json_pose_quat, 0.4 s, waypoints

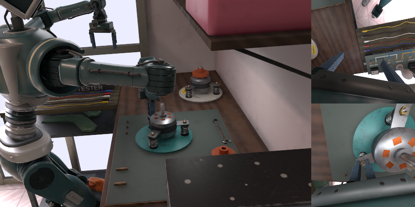R 386 -237 889, 0 0 -100, -38 -93 0, 14. L 474 204 1082, 0 0 -100, -45 89 0, 110. Base. Camera -297 -1071 1455, 58 69 -44, 74 -67 -6
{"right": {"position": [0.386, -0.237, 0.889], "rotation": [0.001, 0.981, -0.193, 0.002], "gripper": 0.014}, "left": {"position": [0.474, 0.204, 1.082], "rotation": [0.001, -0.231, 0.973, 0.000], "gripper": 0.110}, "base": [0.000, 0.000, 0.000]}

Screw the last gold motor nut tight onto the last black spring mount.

{"right": {"position": [0.385, -0.237, 0.889], "rotation": [-0.001, 0.903, -0.430, 0.005], "gripper": 0.000}}
